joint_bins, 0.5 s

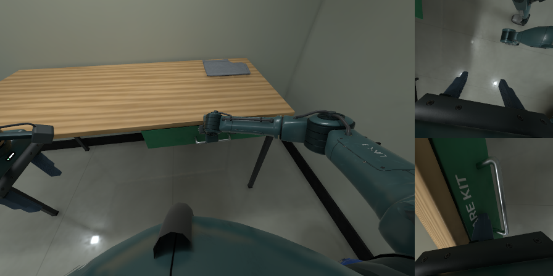R joints 70 22 -94 77 36 -59 -16, 626 -96 738, 63 -1 -78, -78 1 -63, 0. L joints 86 81 -75 133 -83 98 -38, 315 308 925, 1 0 -100, -100 1 -1, 70. Torso joints 308. Base. Head -9 46. Camera 107 -13 1238, 69 -11 -71, -15 -99 0

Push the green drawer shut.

128 154 129 188 116 99 149 1 128 129 128 129 128 128 129 161 128 128 128 128 128 128
